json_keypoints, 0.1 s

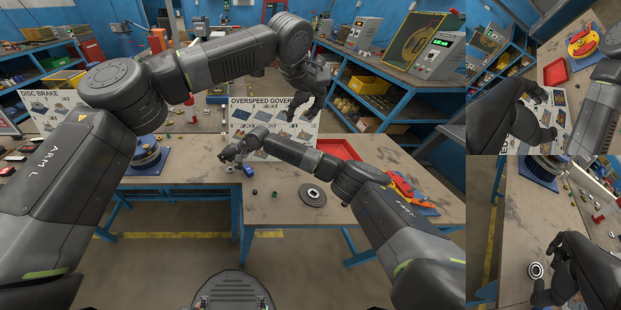R 536 10 38, -1 0 -100, 50 86 -1, 29, tips 16 17 107, 16 78 107, 6 43 75, -9 40 66, -21 39 59. L 484 -201 328, 14 3 -99, -33 94 -2, 51, tips 15 -14 125, 23 -80 126, 6 -80 126, -10 -40 66, -21 -39 60. Base. Head 0 45. Camera 76 -1 575, 70 0 -71, 0 -100 0
{"right": {"points": [537.4, 10.2, 158.1, 523.8, -11.0, 38.3, 548.3, 31.1, 38.0], "thumb": [16.4, 16.8, 106.6], "index": [16.2, 77.6, 107.4], "middle": [6.2, 43.5, 74.7], "ring": [-9.5, 40.4, 66.0], "little": [-21.1, 38.8, 59.5]}, "left": {"points": [467.3, -204.7, 446.9, 472.1, -168.0, 327.3, 495.4, -234.8, 328.7], "thumb": [15.2, -14.0, 124.6], "index": [23.4, -79.6, 125.8], "middle": [6.3, -80.0, 125.9], "ring": [-10.1, -40.2, 65.9], "little": [-21.1, -38.9, 59.9]}, "base": [0.0, 0.0, 0.000], "head": [-0.001, 0.786]}

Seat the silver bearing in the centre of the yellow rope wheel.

{"right": {"points": [543.2, 9.3, 151.9, 530.1, -11.9, 32.0, 555.0, 30.4, 31.8], "thumb": [16.3, 16.7, 106.6], "index": [16.2, 77.7, 107.5], "middle": [6.0, 43.5, 74.1], "little": [-20.9, 38.8, 59.4]}, "left": {"points": [466.7, -204.4, 447.2, 471.6, -167.7, 327.7, 494.8, -234.4, 329.1], "thumb": [14.9, -13.6, 124.6], "middle": [6.4, -79.8, 125.9], "ring": [-10.1, -40.1, 65.4], "little": [-20.7, -38.9, 60.0]}, "base": [0.0, 0.1, 0.000]}
